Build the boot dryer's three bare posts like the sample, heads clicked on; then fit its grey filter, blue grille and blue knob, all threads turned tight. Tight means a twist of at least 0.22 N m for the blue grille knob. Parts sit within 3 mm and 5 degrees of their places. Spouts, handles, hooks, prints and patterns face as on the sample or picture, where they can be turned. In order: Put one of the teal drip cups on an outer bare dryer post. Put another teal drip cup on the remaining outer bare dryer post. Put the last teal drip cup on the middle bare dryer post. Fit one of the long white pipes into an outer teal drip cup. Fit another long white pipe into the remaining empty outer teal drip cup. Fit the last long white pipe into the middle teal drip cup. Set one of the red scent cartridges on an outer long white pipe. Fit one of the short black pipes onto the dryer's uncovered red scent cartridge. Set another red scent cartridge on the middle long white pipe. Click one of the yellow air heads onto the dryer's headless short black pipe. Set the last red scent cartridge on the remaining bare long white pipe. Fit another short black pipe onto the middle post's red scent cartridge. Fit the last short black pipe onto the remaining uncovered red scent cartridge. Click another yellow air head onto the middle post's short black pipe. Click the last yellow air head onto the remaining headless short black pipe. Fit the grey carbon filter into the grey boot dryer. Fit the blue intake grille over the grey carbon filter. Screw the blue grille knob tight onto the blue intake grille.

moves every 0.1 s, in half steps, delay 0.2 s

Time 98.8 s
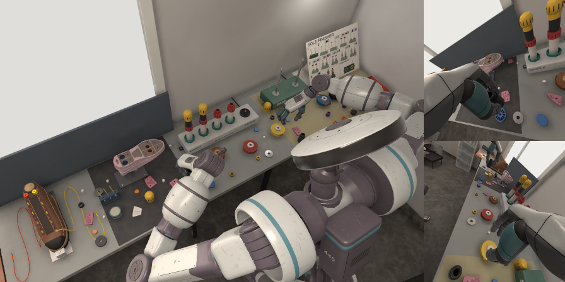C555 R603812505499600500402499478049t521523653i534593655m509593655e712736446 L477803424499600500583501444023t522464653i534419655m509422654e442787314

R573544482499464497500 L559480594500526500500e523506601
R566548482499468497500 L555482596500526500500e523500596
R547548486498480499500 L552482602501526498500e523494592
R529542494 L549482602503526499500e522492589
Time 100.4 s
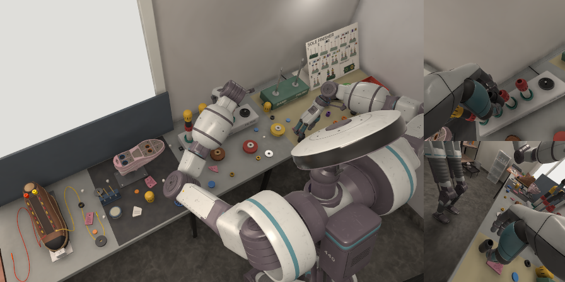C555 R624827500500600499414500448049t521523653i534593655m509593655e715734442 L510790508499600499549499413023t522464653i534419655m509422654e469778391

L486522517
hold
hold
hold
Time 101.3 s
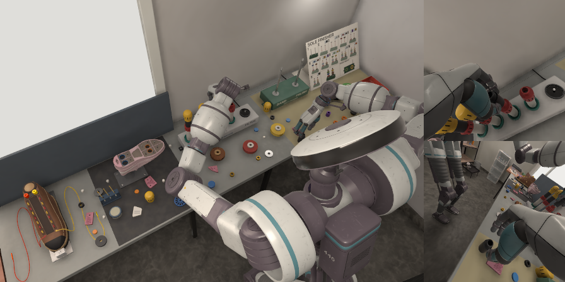C555 R624827500500600499414500448049t521523653i534593655m509593655e715734442 L507793515500600500549500413023t522464653i534419654m509422654e471776394

hold
hold
R498514499503500499500t500503500i500497500m500496500 L504508500502500501500
R496532500t501505499i499496499m500497499 L506514501503500502500
R497552498t500501500i500498500m500499500 L505520499
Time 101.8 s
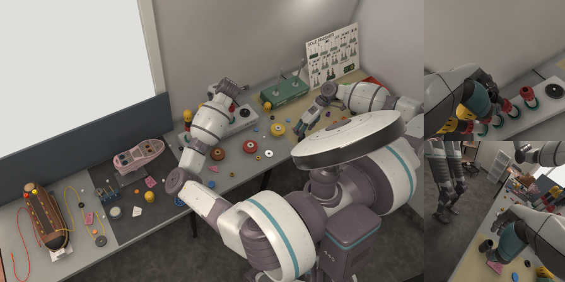C555 R624827500500600499414500448049t521523653i534593655m509593655e715734442 L507793515500600500549500413023t522464653i534419654m509422654e470776394

R498560499t500502500i500498500m500499500 L503522499502500501500
R500554500t500509499i500495499m500495499 L500524500
R500538500t500501500i500499500m500499500 L500524500
R501518503t500498500i500502500 L500518500
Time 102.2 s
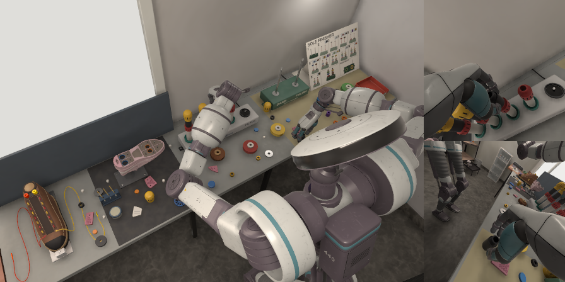C555 R623838500500600500414500448043t521527653i534589655m509590654e713739443 L507797515498600502549503413023t522464653i534419654m509422654e471778393

Rt500495501
hold
R500500500
hold
hold
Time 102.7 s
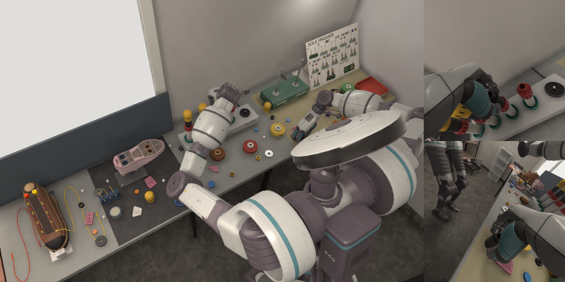C555 R623841500500600500414501448043t521526653i534590654m509590654e712742443 L507799515498600502549503413023t522464653i534419654m509422654e471779392

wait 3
Rt500505500i500497500m500497500 L500504500t500489497i499506498m500506498
Rt500506500i500495500m500496500 L500502500t500499500i500501500m500501500
Rt500506500m500496500 Lt500501500i500499500m500499500
Rt500505500i500495500m500496500
Rt500504500i500495500m500496500 L500502500t500500499i500499500m500499500
Rt500504500m500496500 L500498500t500501500i500499500m500499500
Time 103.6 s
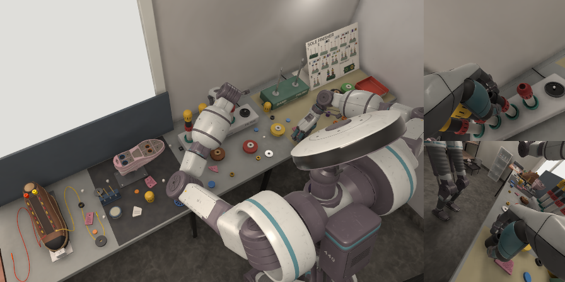C555 R623841500500600500414501448034t522532653i534586654m509586654e712742443 L507799515498600502549503413026t522466653i534418655m509421654e471779392

Rt500504500i500495500m500496500 L500482500t500504500i500495500m500494500
Rt500499500i500501500m500496500 L500464500t500509501i499490500m500488500
Rt500502499i500499500m501500500 L501434498t500511500i500489500m500487500e489470519
R502502501t501511497i499496499m500497499 L503416495m500491500e489462524
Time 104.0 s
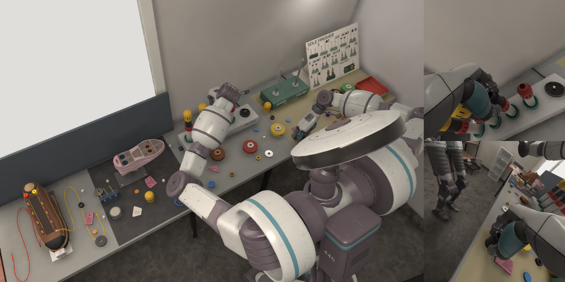C555 R623841500500600500414501448026t522535654i534582655m509582654e712742443 L507798515499600502549502413030t521468653i534416655m509418654e471779392

Rt501518495i499492498m500494497 L512414479i500497500e483460518
R500498500t501515496i499493498 L525434457500498500500t500502500e469460505
R499486497t501515496i499491498m500493497 L527466430e464482486
R498466499500502500500 L524492410498498499500e471510467
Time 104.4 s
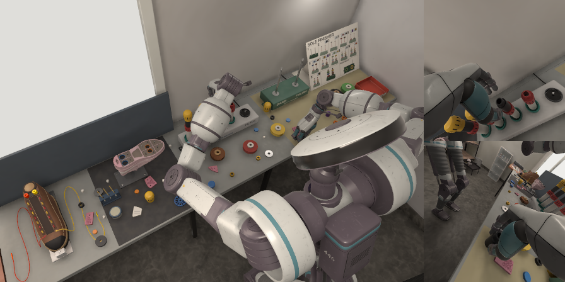C555 R623841500500600501414501448024t522537653i534581655m509581654e712742443 L508783513499600502549503413052t521478653i534405655m509406654e469772396

R495440501500508500500i499492498 L506514397497498498500e469532445
R485422505500514500500 L486522393498496499500e462534430
R467420509500524500500 L470528392
R451428513500534500500 L462532395496498500500
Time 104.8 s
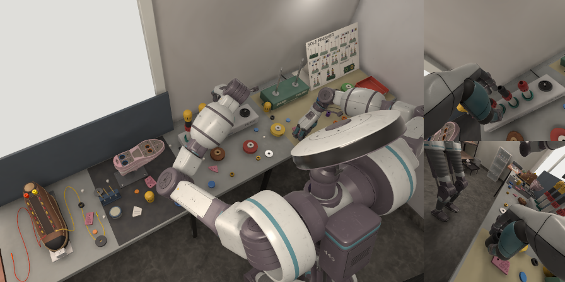C555 R623835500500600500413501450023t521537653i534581655m509581654e714738442 L513779497499600503551503414053t521479653i534405655m509405654e462773389

R437438517499538502500t502516496 L455532398496498500500
R431446520499538502500t502519495i498491497m499492497 L453534401497496498500e452520403
R426454520501540503500t503521494i498490497m499491497 L451534400
R422458519502540501500t503522493i498489496m499490496 L448534403498496499500
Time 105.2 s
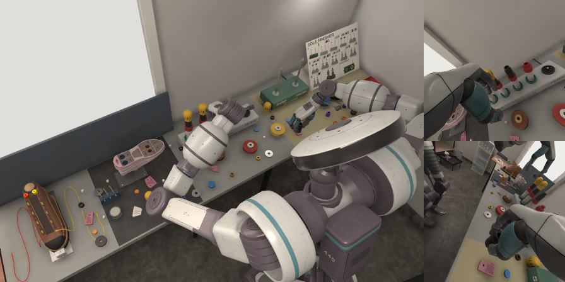C555 R614820502501600500405501470023t521537653i534581655m509581654e716733442 L506784475499600502552503415053t521479653i534405655m509405654e452779371

R419462520502538501500 L444534405
R416464521501538503500e472520525 L440534408497498501500e456494384
R418468522501540503500 L434534414497498501500e453482381
R417470524500540500500 L431534419498496499500e458476377
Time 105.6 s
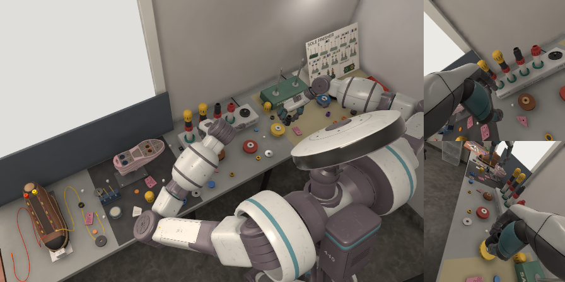C555 R598811507501600500400501498023t521538653i534581654m508581654e712736446 L495791455499600502554502416053t521479653i534405655m509405654e443782348

R416474521500538500500 L426538425e464470375
R415472523502538501500 L420536431498498499500e468464375
R415476523502540501500 L414536437498498499500e478466379
R414476522502540501500 L411536442498496499500e481458385
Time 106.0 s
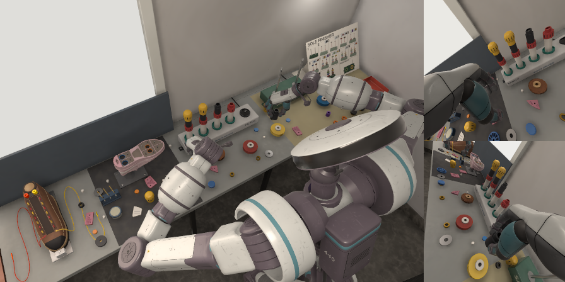C555 R581804512500600500403500526023t522538653i534581654m508581654e704741452 L481798438499600501556501417053t521479653i534405655m509405654e434778323

R414478522501538498500 L404538449e479446396
R415476523501538498500 L401534459e480436407
R415478523503540499500 L401538464500498500500e483438421
R415476523503540499500 L399538467500496500500e486440432
